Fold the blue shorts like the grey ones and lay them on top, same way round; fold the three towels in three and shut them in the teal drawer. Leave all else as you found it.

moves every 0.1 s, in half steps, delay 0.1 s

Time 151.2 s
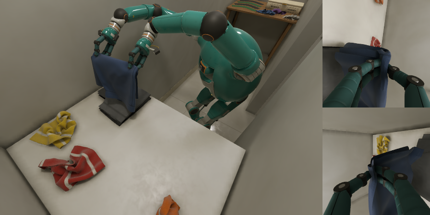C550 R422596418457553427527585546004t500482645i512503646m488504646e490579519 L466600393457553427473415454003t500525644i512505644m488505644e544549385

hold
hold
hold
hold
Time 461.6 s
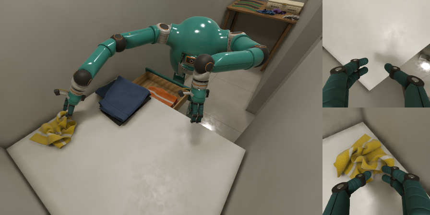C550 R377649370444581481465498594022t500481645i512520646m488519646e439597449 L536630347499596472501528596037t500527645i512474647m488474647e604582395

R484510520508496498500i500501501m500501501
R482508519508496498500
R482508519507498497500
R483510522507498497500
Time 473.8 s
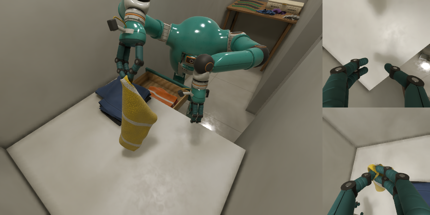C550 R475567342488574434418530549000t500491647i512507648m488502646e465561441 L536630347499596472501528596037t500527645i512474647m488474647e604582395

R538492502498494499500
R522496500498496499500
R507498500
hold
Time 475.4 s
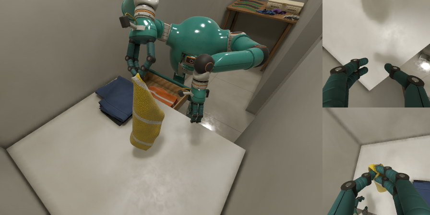C550 R481565342491574433417531546000t500491647i512507648m488502646e466560441 L536630347499596472501528596037t500527645i512474647m488474647e604582395

hold
hold
hold
hold
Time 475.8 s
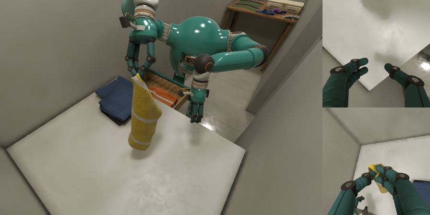C550 R481565342491574433417531546000t500491647i512507648m488502646e466560441 L536630347499596472501528596037t500527645i512474647m488474647e604582395

hold
hold
hold
hold
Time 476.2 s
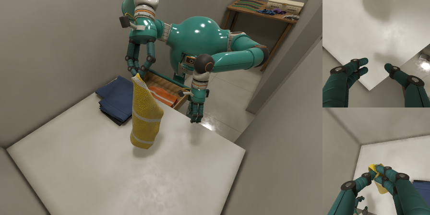C550 R481565342491574433417531546000t500491647i512507648m488502646e466560441 L536630347499596472501528596037t500527645i512474647m488474647e604582395

hold
hold
hold
hold
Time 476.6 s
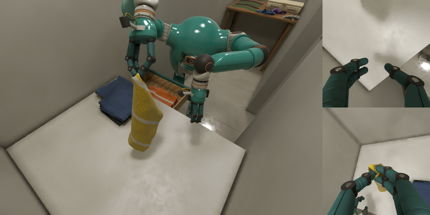C550 R481565342491574433417531546000t500491647i512507648m488502646e466560441 L536630347499596472501528596037t500527645i512474647m488474647e604582395

hold
hold
hold
hold
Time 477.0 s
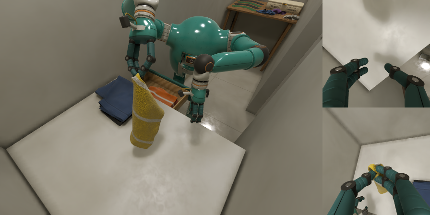C550 R481565342491574433417531546000t500491647i512507648m488502646e466560441 L536630347499596472501528596037t500527645i512474647m488474647e604582395

hold
hold
hold
hold
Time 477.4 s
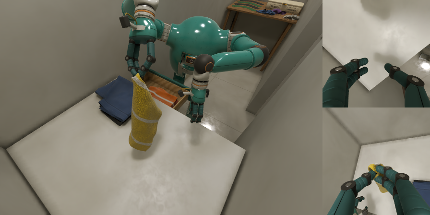C550 R481565342491574433417531546000t500491647i512507648m488502646e466560441 L536630347499596472501528596037t500527645i512474647m488474647e604582395

hold
hold
hold
hold
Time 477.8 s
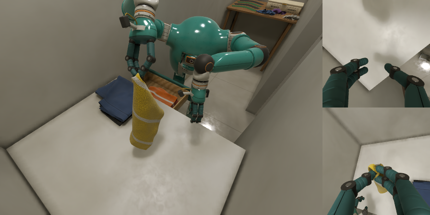C550 R481565342491574433417531546000t500491647i512507648m488502646e466560441 L536630347499596472501528596037t500527645i512474647m488474647e604582395

hold
hold
hold
hold
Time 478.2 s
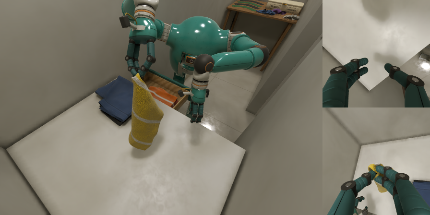C550 R481565342491574433417531546000t500491647i512507648m488502646e466560441 L536630347499596472501528596037t500527645i512474647m488474647e604582395

hold
hold
hold
hold
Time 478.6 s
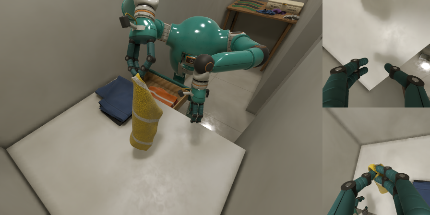C550 R481565342491574433417531546000t500491647i512507648m488502646e466560441 L536630347499596472501528596037t500527645i512474647m488474647e604582395

hold
hold
hold
hold
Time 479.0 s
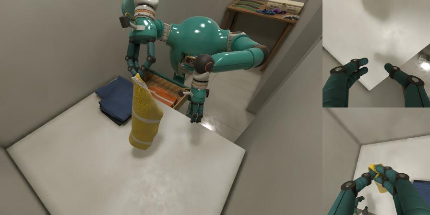C550 R481565342491574433417531546000t500491647i512507648m488502646e466560441 L536630347499596472501528596037t500527645i512474647m488474647e604582395

hold
hold
hold
hold
